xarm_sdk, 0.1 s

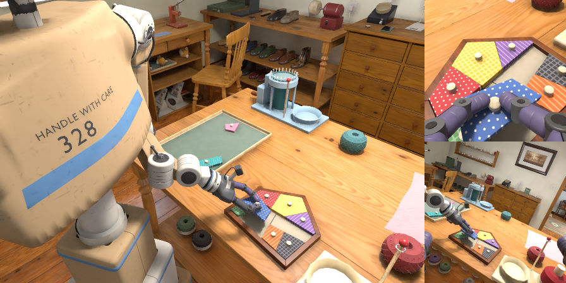R 371 -262 336, 14 99 -7, 95 -11 28, 126, tips 0 -74 146, 0 74 147. L 379 205 73, 75 27 -60, 34 -94 0, 9, tips 0 12 146, 0 -13 146. Base. Camera 449 -389 724, -26 77 -59, 95 30 -3
right.set_servo_cartesian([370.8, -261.5, 335.7, 103.8, -73.0, 158.9])
right.set_gripper_position(850)
right.move_thumb(0.0, -74.4, 146.1)
right.move_index(0.0, 73.6, 146.7)
left.set_servo_cartesian([378.9, 205.1, 73.3, 179.7, -53.4, 20.3])
left.set_gripper_position(59)
left.move_thumb(0.0, 12.3, 146.0)
left.move_index(0.0, -13.0, 146.2)
base.move(0.0, 0.0, 0.0)

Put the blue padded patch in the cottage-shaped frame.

right.set_servo_cartesian([370.7, -261.5, 335.8, 103.9, -72.9, 158.8])
left.set_servo_cartesian([375.6, 178.6, 59.0, 179.9, -53.3, 23.2])
left.set_gripper_position(0)
left.move_thumb(0.0, 9.5, 145.0)
left.move_index(0.0, -8.9, 145.4)
